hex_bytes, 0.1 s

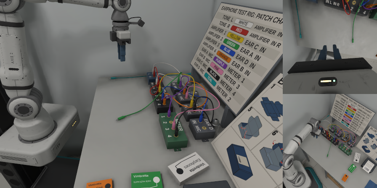R -92 278 757, -5 100 -3, 40 0 -92, 20. Camera 1281, -1 53 85, 100 1 0

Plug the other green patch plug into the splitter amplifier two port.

7A983B8237D474777BD0C
